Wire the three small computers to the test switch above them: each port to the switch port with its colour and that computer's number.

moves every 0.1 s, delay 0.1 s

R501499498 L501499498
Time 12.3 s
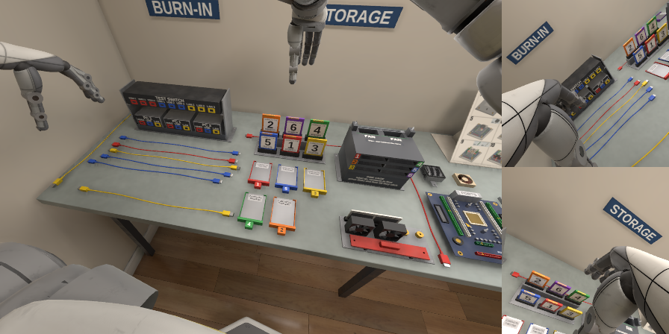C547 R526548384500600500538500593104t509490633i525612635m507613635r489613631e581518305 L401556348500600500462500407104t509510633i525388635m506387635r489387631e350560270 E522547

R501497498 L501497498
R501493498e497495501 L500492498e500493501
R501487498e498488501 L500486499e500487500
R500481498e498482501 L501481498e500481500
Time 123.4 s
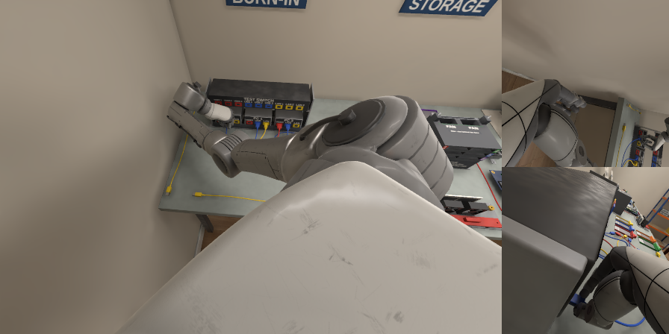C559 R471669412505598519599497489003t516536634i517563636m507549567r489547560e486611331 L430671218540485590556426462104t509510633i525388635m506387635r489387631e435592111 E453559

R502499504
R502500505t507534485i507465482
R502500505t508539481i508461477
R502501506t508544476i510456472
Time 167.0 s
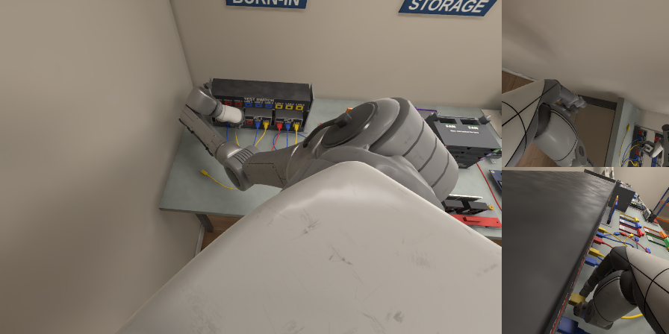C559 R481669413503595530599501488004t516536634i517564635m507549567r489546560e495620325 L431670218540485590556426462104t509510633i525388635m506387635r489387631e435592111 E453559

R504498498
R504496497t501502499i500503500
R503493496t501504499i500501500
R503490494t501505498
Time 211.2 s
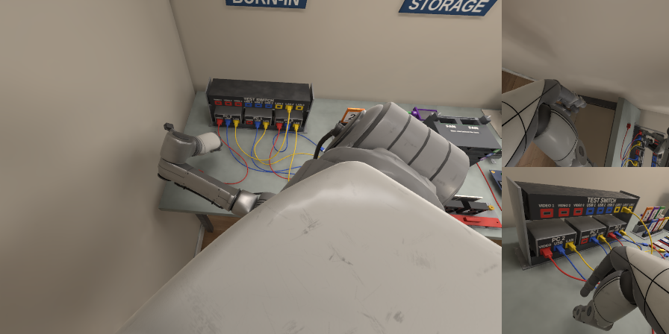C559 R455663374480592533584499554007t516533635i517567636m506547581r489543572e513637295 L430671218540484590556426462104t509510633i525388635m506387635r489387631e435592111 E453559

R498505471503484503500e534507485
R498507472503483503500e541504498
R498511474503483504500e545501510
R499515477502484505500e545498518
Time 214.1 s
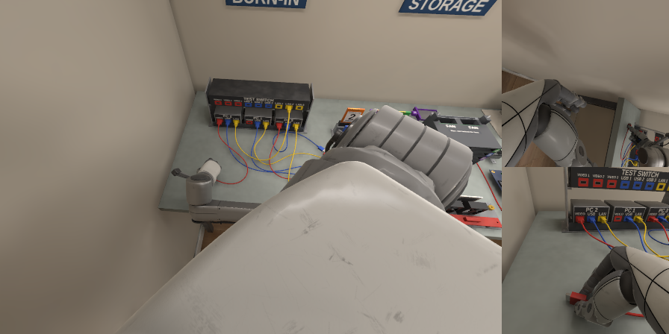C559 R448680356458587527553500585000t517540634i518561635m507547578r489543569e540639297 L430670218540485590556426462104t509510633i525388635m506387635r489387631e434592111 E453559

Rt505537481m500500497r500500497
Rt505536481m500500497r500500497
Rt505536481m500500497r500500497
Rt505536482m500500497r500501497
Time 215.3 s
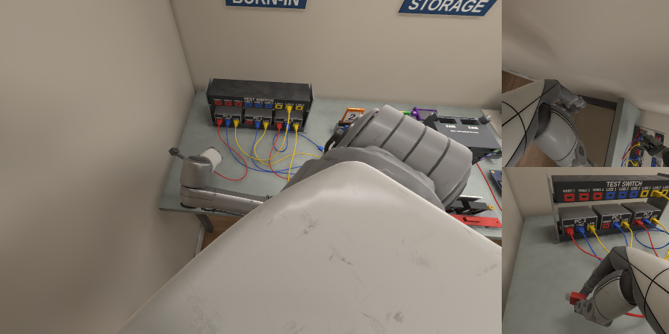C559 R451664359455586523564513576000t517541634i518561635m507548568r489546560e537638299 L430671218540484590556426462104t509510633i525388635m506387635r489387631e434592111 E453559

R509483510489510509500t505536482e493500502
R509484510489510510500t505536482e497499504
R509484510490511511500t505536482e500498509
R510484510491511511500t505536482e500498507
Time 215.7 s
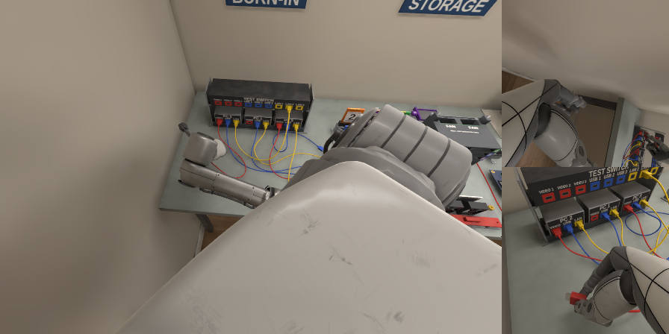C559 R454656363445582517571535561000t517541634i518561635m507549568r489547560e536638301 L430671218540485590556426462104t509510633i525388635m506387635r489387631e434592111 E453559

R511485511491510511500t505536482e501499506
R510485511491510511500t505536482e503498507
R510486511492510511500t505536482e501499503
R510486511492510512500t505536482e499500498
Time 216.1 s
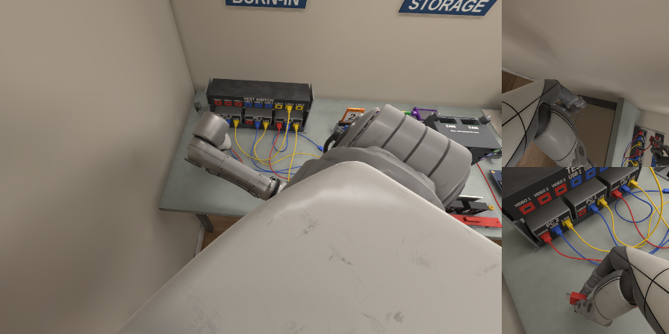C559 R457650368434573516572555543000t517541634i518561635m507549568r489547560e537637304 L430671218540485590556426462104t509510633i525388635m506387635r489387631e434592111 E453559

R511487512493511513500t505536482e503500500
R511489512494511513500t505536482e508499504
R511490513494510513500t505536482e506500500
R511491514494510514500t505536482e501501494
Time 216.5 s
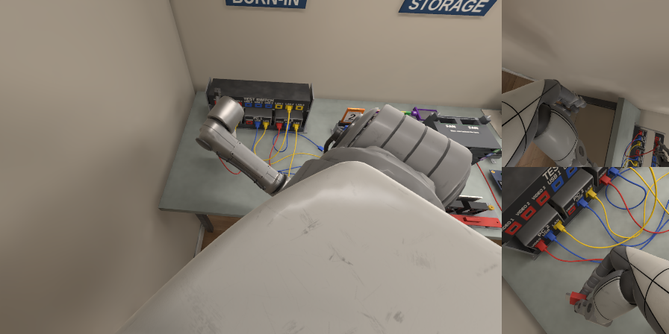C559 R461644373424561521565572525000t517541634i518561635m507549568r489547560e538637304 L430671218540485590556426462104t509510633i525388635m506387635r489387631e434592111 E453559

R511492514495510514500t505536482e499502491
R512494515496510514500t505536482e499503491
R512495517497511514500t505536482e499503491
R511498518497511514500t505536482e498502490
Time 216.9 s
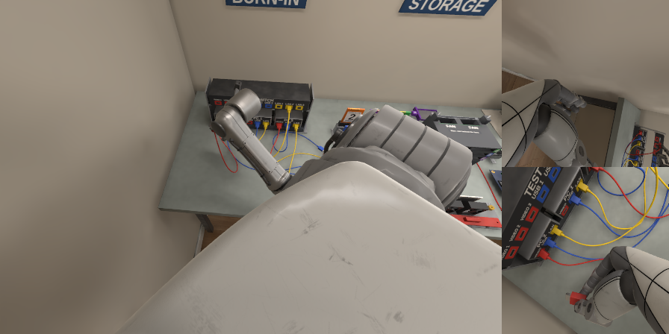C559 R465640381416546529550586510000t517541634i518561635m507549568r489547560e538638301 L430670218540485590556426462104t509510633i525388635m506387635r489387631e434592111 E453559

R511501519497511514500t505536482
R511504519498510515500t505536482
R510506518499510515500t505536482
R510506518500511514500t505536482
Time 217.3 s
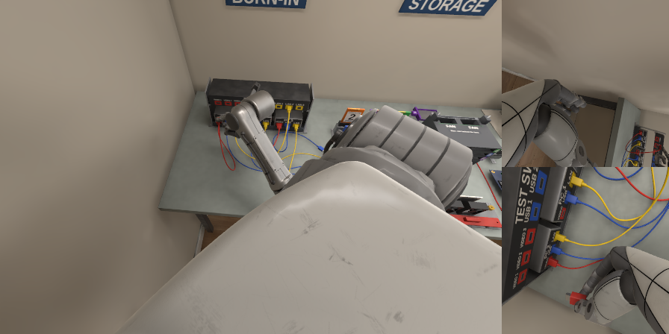C559 R469641389413528541530595500000t517541634i518561635m507549568r489547560e537639297 L430671218540485590556426462104t509510633i525388635m506387635r489387631e434592111 E453559

R509506519500511514500t505536482
R509507521501509514500t505536482
R509508523501508513500t505536482
R507507521501505509500t505536482
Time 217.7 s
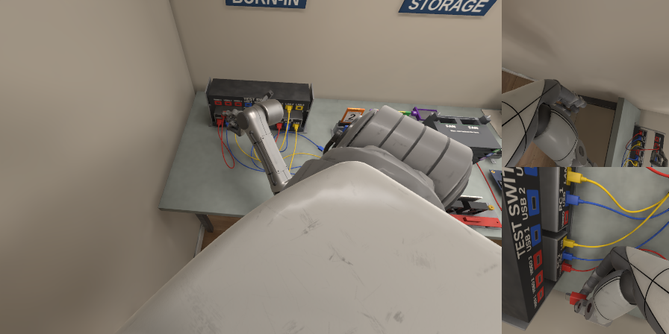C559 R473643399416509553509600497000t517541634i518561635m507549568r489547560e535639292 L430671218540485590556426462104t509510633i525388635m506387635r489387631e434592111 E453559

R505506517501502505500t505536482
R503503510t505536482
R502500503t505536482
Rt506536482
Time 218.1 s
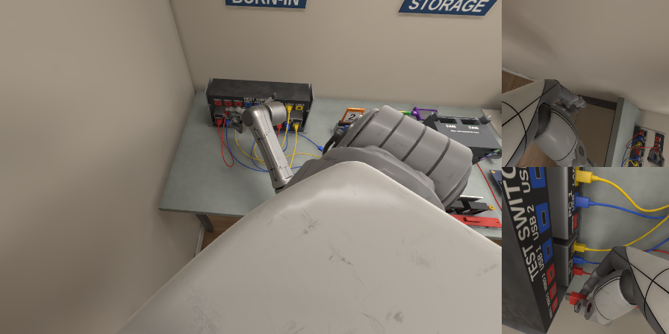C559 R474645405417503556502600498000t517541634i518561635m507549568r489547560e534639294 L430670218540485590556426462104t509510633i525388635m506387635r489387631e434592111 E453559

Rt506536482
Rt506536482
Rt506536482
R501500504499499500500t506536482
R502500510498498500500t506536482e507497517
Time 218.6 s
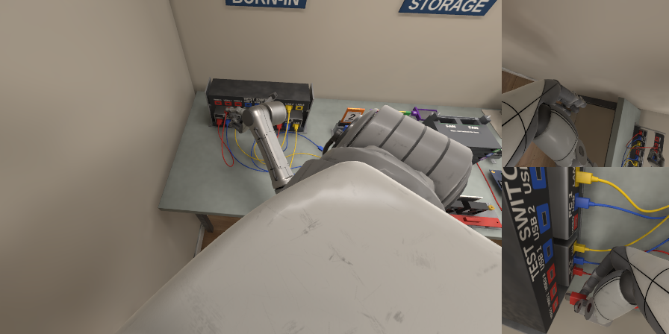C559 R475645405417503556502600498000t517541634i518561635m507549568r489547560e534639294 L430670218540485590556426462104t509510633i525388635m506387635r489387631e434592111 E453559

R503500513497498500500t506536482
R502500511t506536482
R501500508t506536482
R501499505t506536482
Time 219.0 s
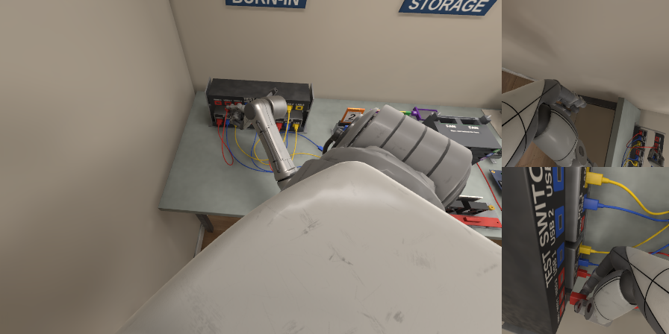C559 R475645410416505554502600495000t517541634i518561635m507549568r489547560e536638301 L430670218540485590556426462104t509510633i525388635m506387635r489387631e434592111 E453559

R502499503t506536482
R502499503t506536482
R502499505t506536482
R502499507t506536482
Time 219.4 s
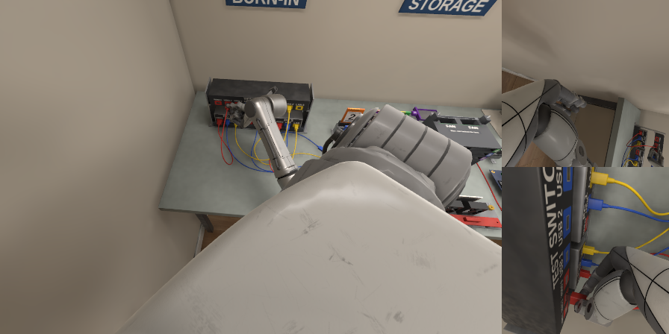C559 R475645412416505554502600495000t517541634i518561635m507549568r489547560e536638303 L430670218540484590556426462104t509510633i525388635m506387635r489387631e434592111 E453559

R503499508t506536482
R503500509t506536482
R503500511t504536481
R503500510t504536481
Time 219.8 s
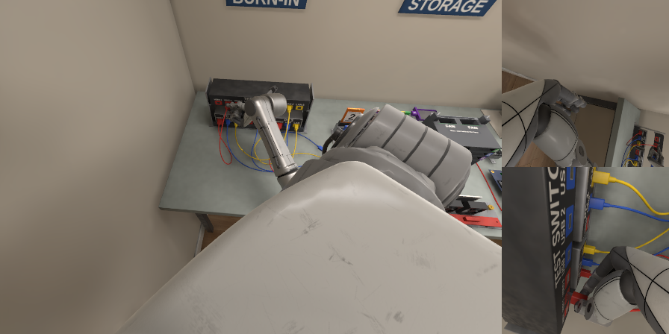C559 R475645414416505554502600495000t517541634i517561635m507549568r489547560e537637305 L430671219540484590556426462104t509510633i525388635m506387635r489387631e435592112 E453559

R503499507t504536481
Rt504536481
Rt504536481
Rt504536481
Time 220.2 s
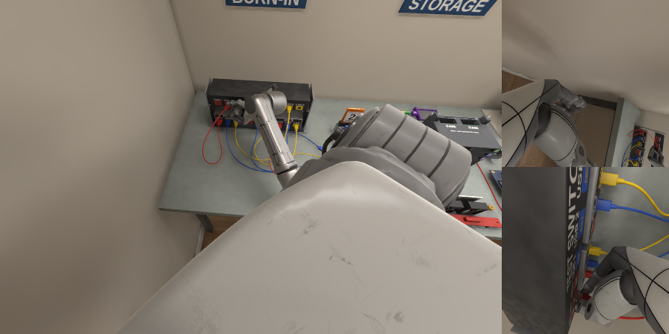C559 R475645415416505554502600495000t517541634i518561635m507549568r489547560e536637306 L430670218540485590556426462104t509510633i525388635m506387635r489387631e434592111 E453559

Rt504535482
Rt504535482
Rt504535482i507464479
Rt504535482
Rt504535482
Rt504535482
Rt504535482
Rt504535482
Rt504535482
Rt504535482
Rt504535482
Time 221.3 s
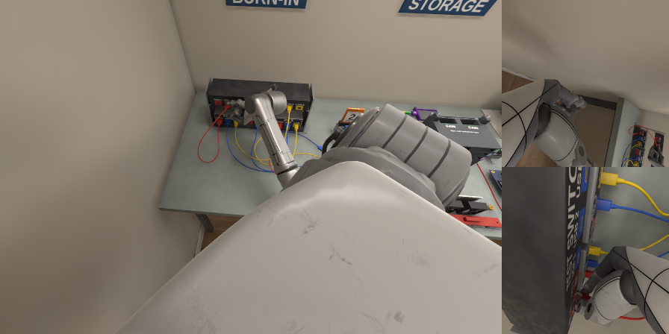C559 R475645415416505554502600495000t517541634i518561635m507549568r489547560e536637306 L430671218540484590556426462104t509510633i525388635m506387635r489387631e434592111 E453559

Rt504535482
Rt504535482
Rt504535482
Rt504535482
Rt504535482
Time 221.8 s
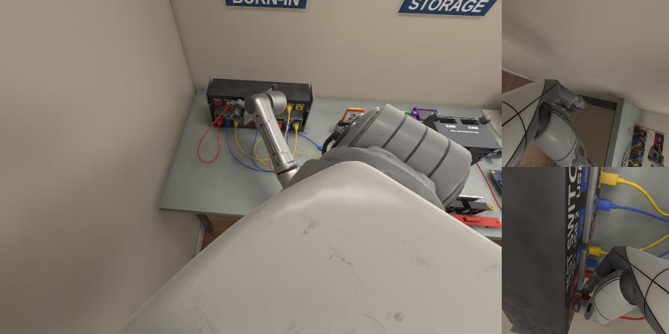C559 R475645415416505554502600495000t517541634i518561635m507549568r489547560e536637306 L430671218540484590556426462104t509510633i525388635m506387635r489387631e434592111 E453559

Rt504535482
Rt504535482
Rt504535482
Rt504535482
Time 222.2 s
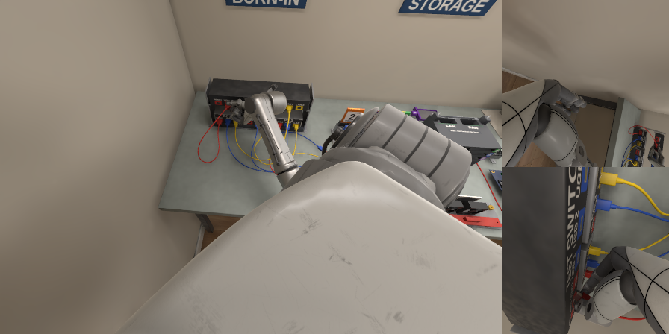C559 R475645415416505554502600495000t517541634i518561635m507549568r489547560e536637306 L430671218540484590556426462104t509510633i525388635m506387635r489387631e434592111 E453559

Rt504535482
Rt504535482
Rt504535482
Rt504535482
Rt504535482
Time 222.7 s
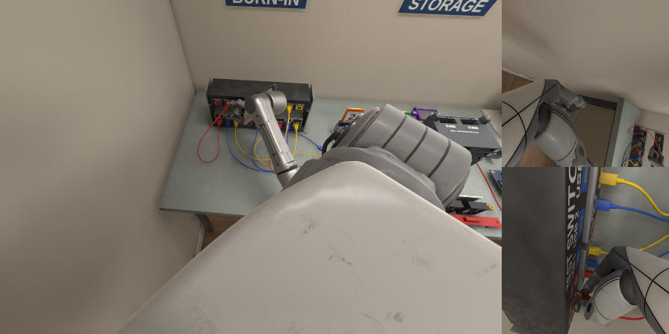C559 R475645415416505554502600495000t517541634i518561635m507549568r489547560e536637306 L430671218540484590556426462104t509510633i525388635m506387635r489387631e434592111 E453559

Rt504535482
Rt504535482
Rt504535482
Rt504535482
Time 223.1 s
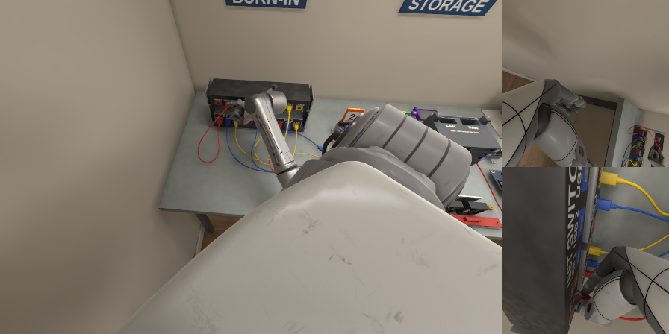C559 R475645415416505554502600495000t517541634i518561635m507549568r489547560e536637306 L430671218540484590556426462104t509510633i525388635m506387635r489387631e434592111 E453559

Rt504535482
Rt504535482
Rt504535482
Rt504535482
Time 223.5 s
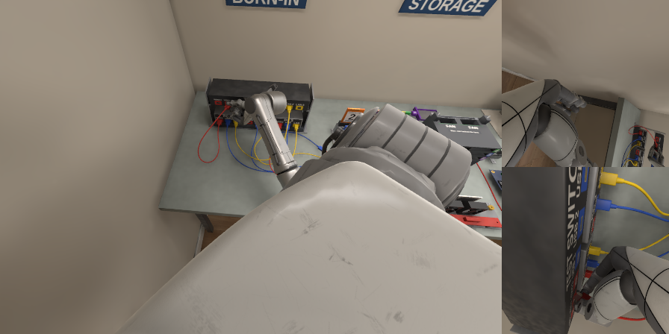C559 R475645415416505554502600495000t517541634i518561635m507549568r489547560e536637306 L430671218540484590556426462104t509510633i525388635m506387635r489387631e434592111 E453559

Rt504535482
Rt504535482
Rt504535482
Rt505535482
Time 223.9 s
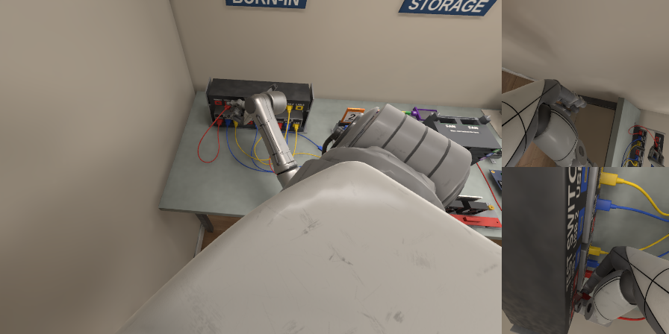C559 R475645415416505554502600495000t517541634i518561635m507549568r489547560e536637306 L430671218540484590556426462104t509510633i525388635m506387635r489387631e434592111 E453559

Rt505535482
Rt505535482
Rt505535482
Rt505535482
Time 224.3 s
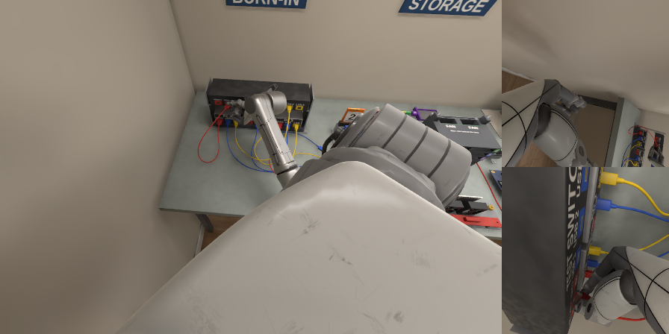C559 R475645415416505554502600495000t517541634i518561635m507549568r489547560e536637306 L430671218540484590556426462104t509510633i525388635m506387635r489387631e434592111 E453559

Rt505535482
Rt505535482
Rt505535482
Rt505535482
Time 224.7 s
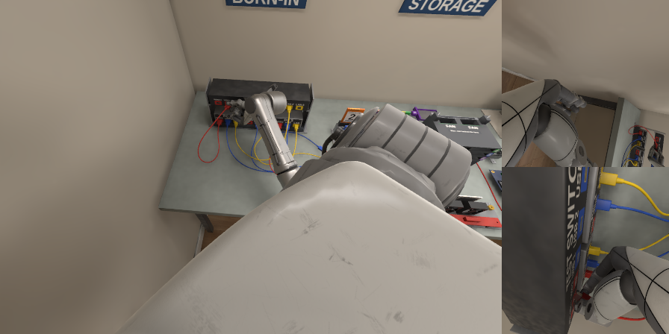C559 R475645415416505554502600495000t517541634i518561635m507549568r489547560e536637306 L430671218540484590556426462104t509510633i525388635m506387635r489387631e434592111 E453559

Rt505535482
Rt505535482
Rt505535482
Rt505535482
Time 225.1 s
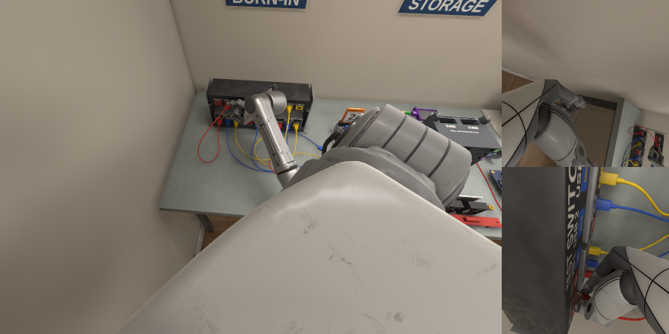C559 R475645415416505554502600495000t517541634i518561635m507549568r489547560e536637306 L430671218540484590556426462104t509510633i525388635m506387635r489387631e434592111 E453559

Rt505535482
Rt505535482
Rt505535482
Rt505535482
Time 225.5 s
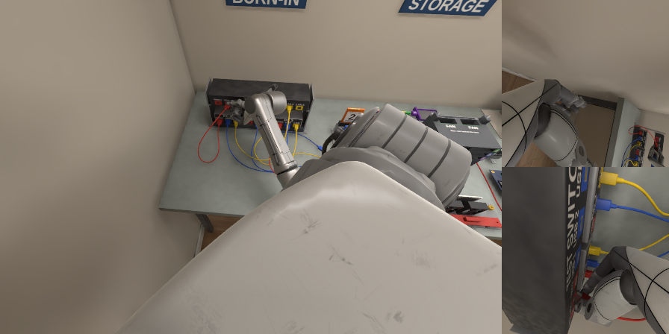C559 R475645415416505554502600495000t517541634i518561635m507549568r489547560e536637306 L430671218540484590556426462104t509510633i525388635m506387635r489387631e434592111 E453559

Rt505535482
Rt505535482
Rt505535482
Rt505535482
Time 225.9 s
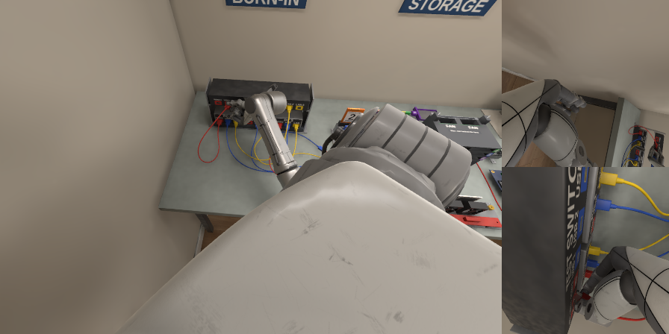C559 R475645415416505554502600495000t517541634i518561635m507549568r489547560e536637306 L430671218540484590556426462104t509510633i525388635m506387635r489387631e434592111 E453559

Rt505535482
Rt505535482
Rt505535482
Rt505535482
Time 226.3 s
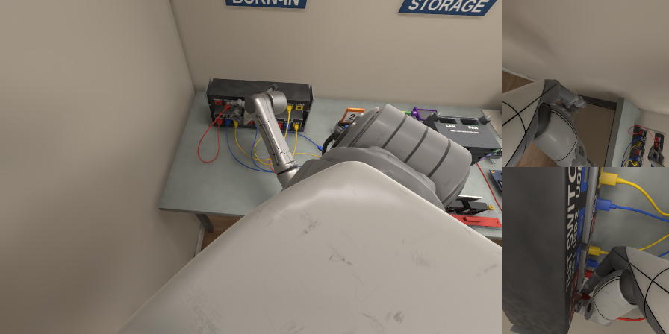C559 R475645415416505554502600495000t517541634i518561635m507549568r489547560e536637306 L430671218540484590556426462104t509510633i525388635m506387635r489387631e434592111 E453559

Rt505535482
Rt505535482
Rt505535482
Rt505535482
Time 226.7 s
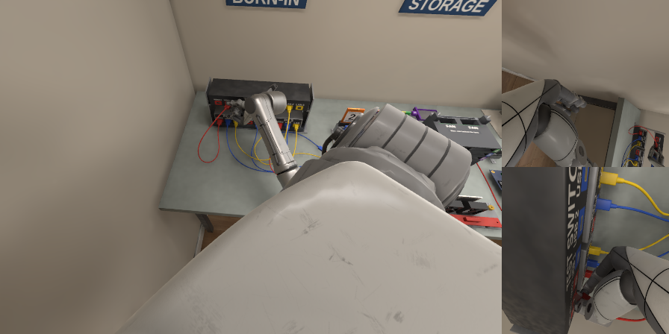C559 R475645415416505554502600495000t517541634i518561635m507549568r489547560e536637306 L430671218540484590556426462104t509510633i525388635m506387635r489387631e434592111 E453559

Rt505535482
Rt505535482
Rt505535482
Rt505535482
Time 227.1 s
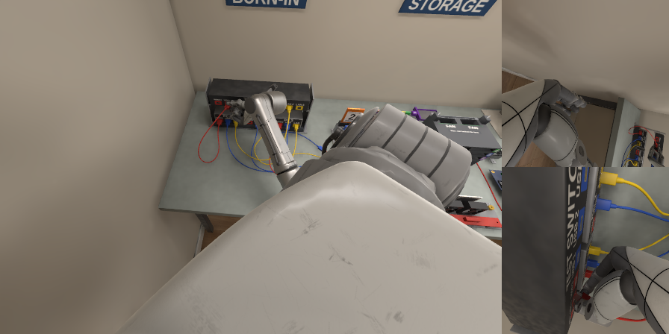C559 R475645415416505554502600495000t517541634i518561635m507549568r489547560e536637306 L430671218540484590556426462104t509510633i525388635m506387635r489387631e434592111 E453559

Rt505535482
Rt505535482
Rt505535482
Rt505535482
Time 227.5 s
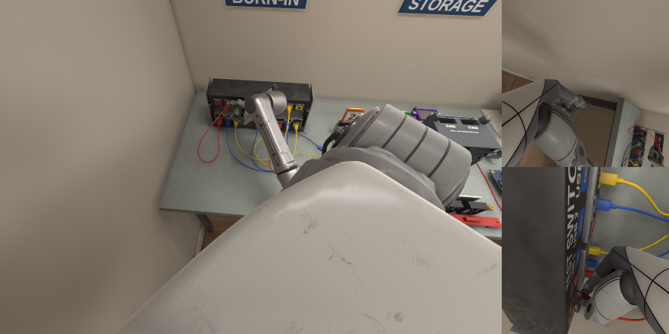C559 R475645415416505554502600495000t517541634i518561635m507549568r489547560e536637306 L430671218540484590556426462104t509510633i525388635m506387635r489387631e434592111 E453559

Rt505535482
Rt505535482
Rt505535483
Rt505535483
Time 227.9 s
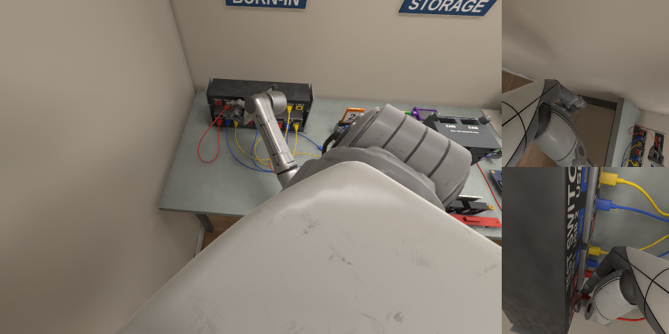C559 R475645415416505554502600495000t517541634i518561635m507549568r489547560e536637306 L430671218540484590556426462104t509510633i525388635m506387635r489387631e434592111 E453559

Rt505535482
Rt505535482
Rt505535482
Rt505535482
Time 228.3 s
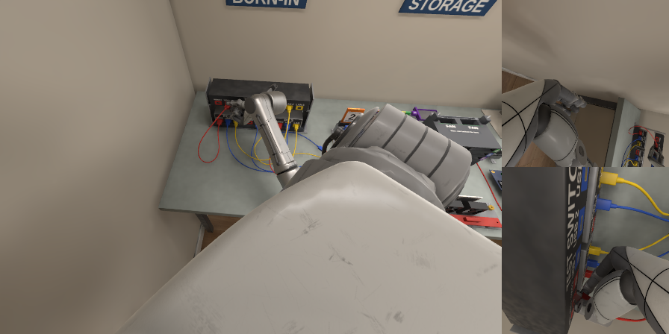C559 R475645415416505554502600495000t517541634i518561635m507549568r489547560e536637306 L430671218540484590556426462104t509510633i525388635m506387635r489387631e434592111 E453559

Rt505535482
Rt505535482
Rt505535482
Rt505535482
Rt505535482
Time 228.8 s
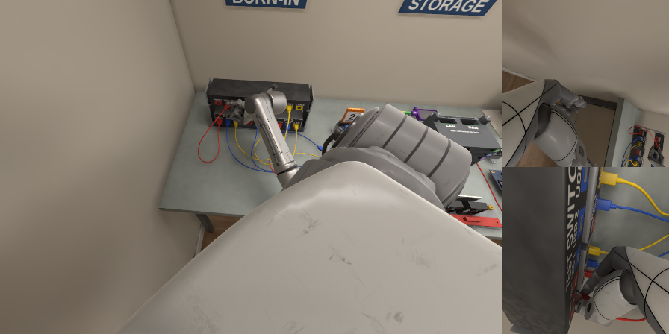C559 R475645415416505554502600495000t517541634i518561635m507549568r489547560e536637306 L430671218540484590556426462104t509510633i525388635m506387635r489387631e434592111 E453559

Rt505535482
Rt505535482
Rt505535482
Rt505535482
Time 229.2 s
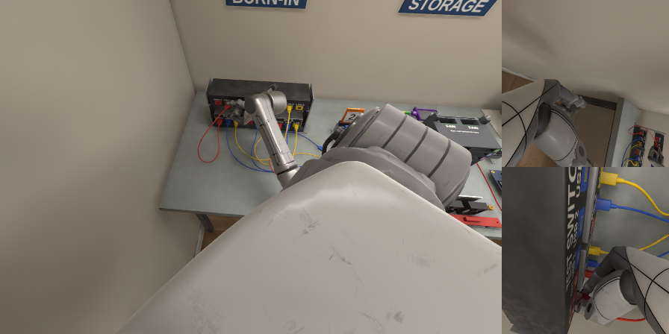C559 R475645415416505554502600495000t517541634i518561635m507549568r489547560e536637306 L430671218540484590556426462104t509510633i525388635m506387635r489387631e434592111 E453559

Rt505535482
Rt505535482
Rt505535482
Rt505535482
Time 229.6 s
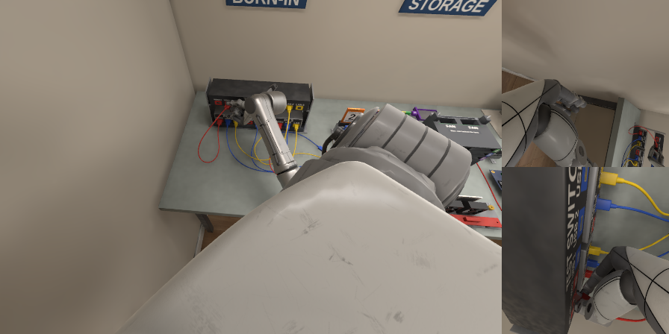C559 R475645415416505554502600495000t517541634i518561635m507549568r489547560e536637306 L430671218540484590556426462104t509510633i525388635m506387635r489387631e434592111 E453559

Rt505535482
Rt505535482
Rt505535482
Rt505535482
Rt505535482
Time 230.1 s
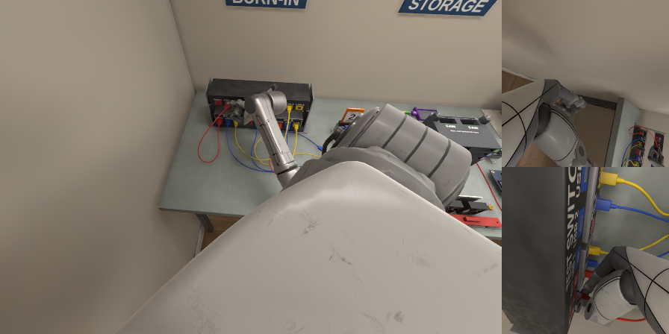C559 R475645415416505554502600495000t517541634i518561635m507549568r489547560e536637306 L430671218540484590556426462104t509510633i525388635m506387635r489387631e434592111 E453559

Rt505535482
Rt505535482
Rt505535482
Rt505535482
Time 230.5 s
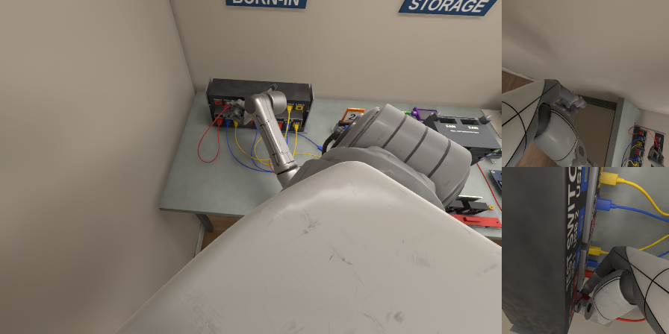C559 R475645415416505554502600495000t517541634i518561635m507549568r489547560e536637306 L430671218540484590556426462104t509510633i525388635m506387635r489387631e434592111 E453559

Rt505535482
Rt505535482
Rt505535482
Rt505535482
Rt505535482
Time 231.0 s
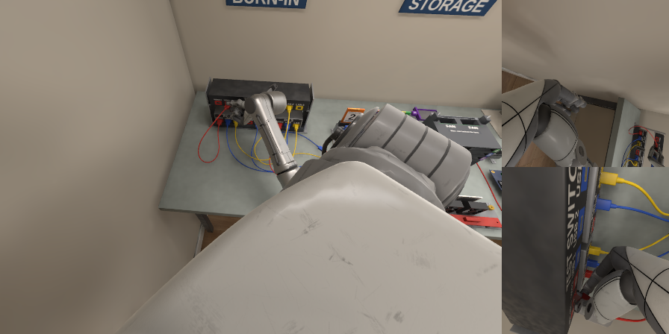C559 R475645415416505554502600495000t517541634i518561635m507549568r489547560e536637306 L430671218540484590556426462104t509510633i525388635m506387635r489387631e434592111 E453559

Rt505535482
Rt505535482
Rt506535482
Rt506535482
Rt506535482
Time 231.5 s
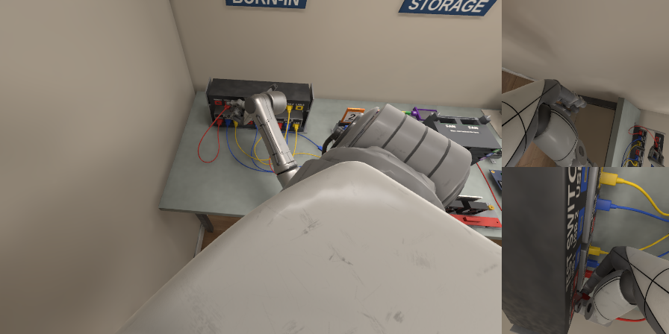C559 R475645415416505554502600495000t517541634i518561635m507549568r489547560e536637306 L430671218540484590556426462104t509510633i525388635m506387635r489387631e434592111 E453559

Rt506535482
Rt506535482
Rt506535482
Rt506535482
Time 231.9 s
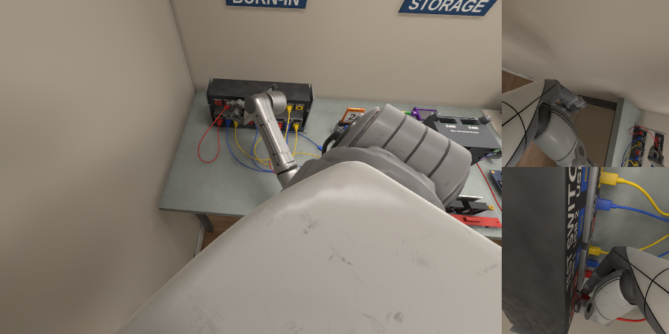C559 R475645415416505554502600495000t517541634i518561635m507549568r489547560e536637306 L430671218540484590556426462104t509510633i525388635m506387635r489387631e434592111 E453559

Rt506535482
Rt506535482
Rt506535482
Rt506535482
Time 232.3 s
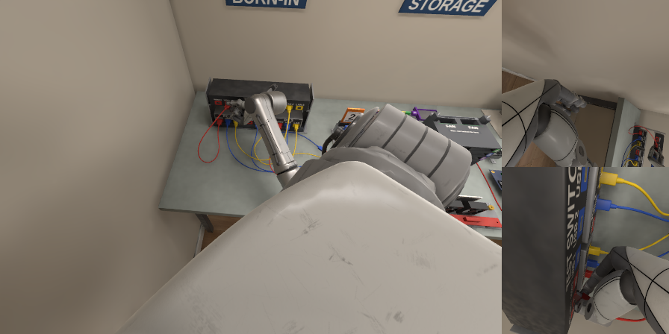C559 R475645415416505554502600495000t517541634i518561635m507549568r489547560e536637306 L430671218540484590556426462104t509510633i525388635m506387635r489387631e434592111 E453559

Rt506535482
Rt506535482
Rt506535482
Rt506535482
Rt506535482
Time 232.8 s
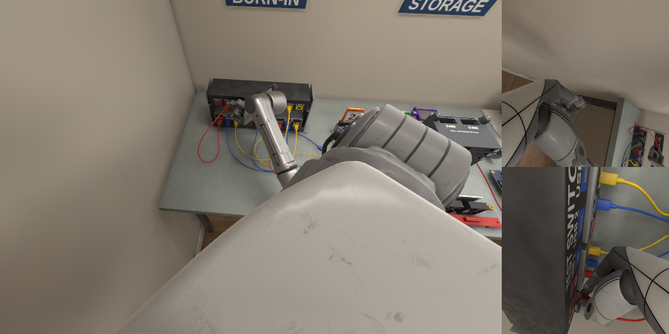C559 R475645415416505554502600495000t517541634i518561635m507549568r489547560e536637306 L430671218540484590556426462104t509510633i525388635m506387635r489387631e434592111 E453559

Rt506535482
Rt506535482
Rt506535482
Rt506535482
